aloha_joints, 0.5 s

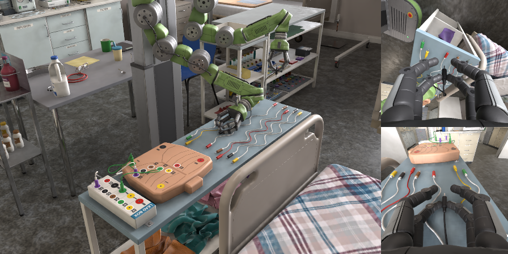R joints -34 24 33 9 68 145 -20, 481 -157 26, -3 -94 -34, -100 4 0, 23, tips 18 -20 146, 18 20 146, -18 11 144, -18 -12 145. L joints 28 -24 91 49 89 -155 -106, 463 306 167, 15 -31 -94, 90 44 0, 23, tips 18 19 146, 18 -19 147, -18 -11 144, -18 11 145. Torso joints 720. Base. Camera 1432 -1327 855, -62 63 -48, 73 69 -3
[0.493, -0.410, 1.590, 0.850, 1.548, -2.710, -1.851, 0.18, 0.018, 0.019, 0.146, 0.018, -0.019, 0.147, -0.018, -0.011, 0.144, -0.018, 0.011, 0.145, -0.593, 0.418, 0.573, 0.157, 1.181, 2.527, -0.346, 0.18, 0.018, -0.020, 0.146, 0.018, 0.020, 0.146, -0.018, 0.011, 0.144, -0.018, -0.012, 0.145, 0.720, 0.000, 0.000, 0.000]

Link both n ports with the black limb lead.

[0.453, -0.434, 1.575, 0.894, 1.520, -2.681, -1.838, 0.18, 0.018, 0.019, 0.146, 0.018, -0.020, 0.147, -0.019, 0.005, 0.137, -0.020, -0.004, 0.138, -0.548, 0.139, 0.960, 0.272, 1.197, 2.586, -0.518, 0.18, 0.018, -0.020, 0.146, 0.018, 0.020, 0.146, -0.018, -0.005, 0.137, -0.021, 0.004, 0.137, 0.725, 0.000, 0.000, 0.000]
